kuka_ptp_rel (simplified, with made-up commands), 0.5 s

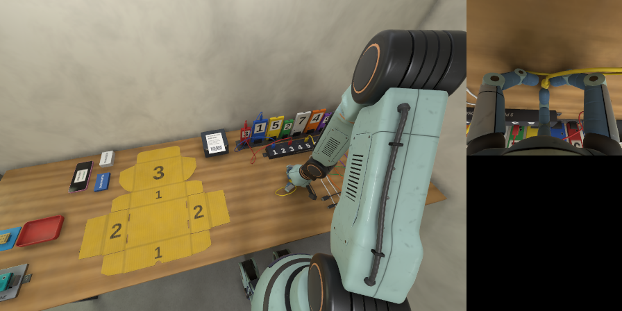R joints 27 35 134 -55 -14 -37, 339 -151 782, 25 3 -97, 39 91 13, 20, tips 0 -19 132, 15 9 132, -15 9 132. Torso joints 270. Base. Camera 43 193 1509, 56 -14 -81, -24 -97 0

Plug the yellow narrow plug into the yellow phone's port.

PTP_REL {A1 0.01, A2 0.00, A3 -0.01, A4 -0.06, A5 0.00, A6 0.06}
GRIP(8.2)
SET_thumb({thumb_x 0.0, thumb_y 6.9, thumb_z -2.3})
SET_index({index_x -6.5, index_y -3.5, index_z -3.0})
SET_middle({middle_x 7.0, middle_y -4.5, middle_z -2.9})
